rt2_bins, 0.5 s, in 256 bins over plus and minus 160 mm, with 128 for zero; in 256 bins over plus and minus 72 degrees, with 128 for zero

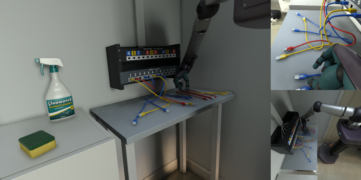R 510 -123 838, -51 19 -84, 35 94 -1, 11, tips 15 28 124, 16 65 125, 6 43 74, -10 40 66, -21 39 59. Base. Camera -43 588 1031, 82 -53 -20, -56 -83 -8

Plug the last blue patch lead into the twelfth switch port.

0 126 129 120 128 128 128 225 128 128 128 128 128 128 128 128 128 128 128 128 128 128 128 128 128 128
